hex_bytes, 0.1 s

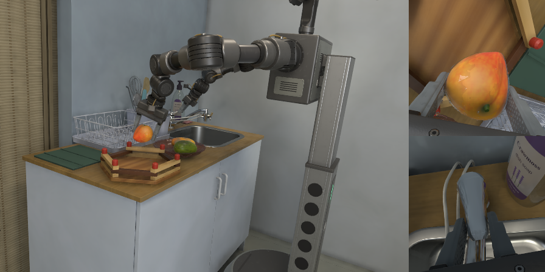R -115 341 2013, -54 81 22, 38 0 92, 28. L -207 312 1247, -29 95 15, -93 -31 19, 72. Base. Camera 1311, 2 24 97, 100 -9 0

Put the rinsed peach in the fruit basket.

8017FC7FF800800800FFF92F8328087D482E8455EA800800800
